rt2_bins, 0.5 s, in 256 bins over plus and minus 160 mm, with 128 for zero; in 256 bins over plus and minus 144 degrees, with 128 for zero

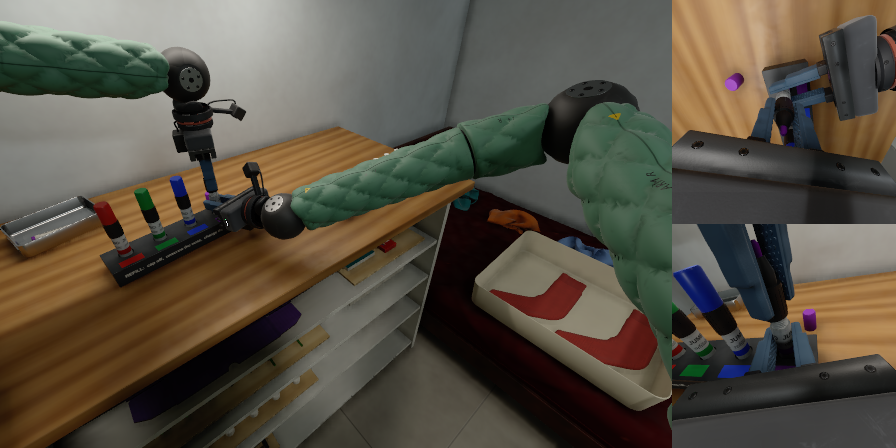R 748 265 57, 53 83 -18, 84 -54 0, 20. L 746 261 111, 0 1 -100, -93 -37 0, 24. Base. Camera 150 2 437, 80 -1 -60, -1 -100 0

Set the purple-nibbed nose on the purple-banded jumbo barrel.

0 128 128 128 128 128 128 255 128 128 123 128 128 102 254 128 128 128
